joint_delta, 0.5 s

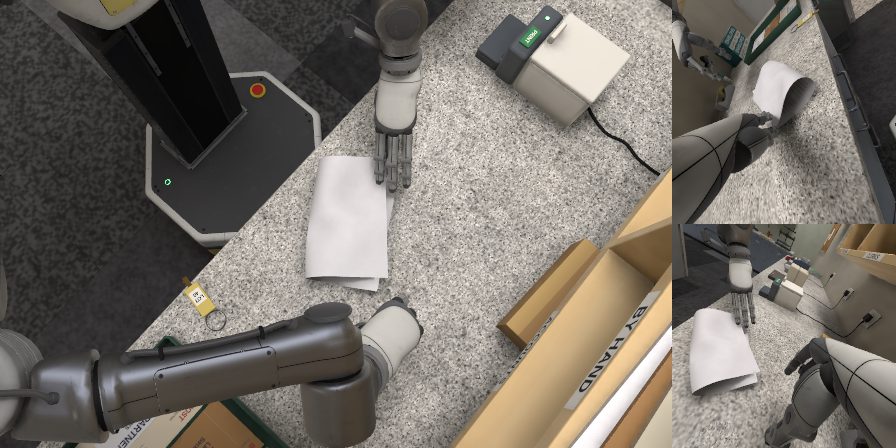R joints 67 55 -75 95 107 -51 -34, 633 -169 131, -13 -3 -99, 19 98 -6, 53, tips 11 3 134, 16 98 136, 7 47 80, -11 44 71. L joints 71 53 -123 130 2 -50 70, 444 133 36, 13 25 -96, -52 84 15, 39, tips 30 -105 101, 29 -155 105, 5 -166 110, -19 -156 106. Torso joints 850. Camera 623 -233 953, -15 17 -97, 75 66 -1

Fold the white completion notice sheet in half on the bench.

R473523539482548472290499t500500500i500500500m500500500r500500500 L500500500500500500500499t501499500i500501500m500500500r500500500
